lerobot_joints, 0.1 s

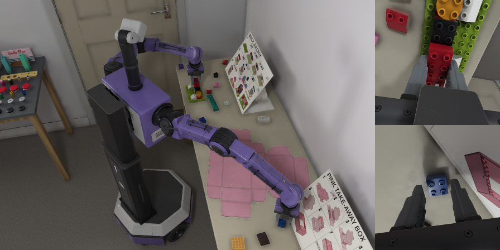R joints 163 66 -58 55 147 70 -120, 207 -807 46, 0 0 -100, 50 -86 0, 39. L joints 86 36 88 95 -61 -104 -28, 517 120 67, 0 0 -100, -87 50 0, 30. Torso joints 682. Base. Camera -523 -1131 1479, 41 53 -74, 76 -65 -5
{"right_j1.pos": 162.6, "right_j2.pos": 66.2, "right_j3.pos": -58.5, "right_j4.pos": 54.9, "right_j5.pos": 147.1, "right_j6.pos": 69.6, "right_j7.pos": -119.7, "right_grip.pos": 42, "left_j1.pos": 86.5, "left_j2.pos": 36.0, "left_j3.pos": 87.7, "left_j4.pos": 95.1, "left_j5.pos": -60.8, "left_j6.pos": -103.7, "left_j7.pos": -28.2, "left_grip.pos": 32, "t1.pos": 682.1, "forward.pos": 0.0, "left.pos": 0.0, "turn_left.pos": 0.0}

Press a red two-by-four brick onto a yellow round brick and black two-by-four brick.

{"right_j1.pos": 162.6, "right_j2.pos": 66.0, "right_j3.pos": -58.4, "right_j4.pos": 54.8, "right_j5.pos": 147.0, "right_j6.pos": 69.9, "right_j7.pos": -119.7, "right_grip.pos": 42, "left_j1.pos": 86.0, "left_j2.pos": 35.7, "left_j3.pos": 87.6, "left_j4.pos": 94.7, "left_j5.pos": -61.4, "left_j6.pos": -103.3, "left_j7.pos": -28.5, "left_grip.pos": 0, "t1.pos": 680.0, "forward.pos": 0.0, "left.pos": 0.0, "turn_left.pos": 0.0}
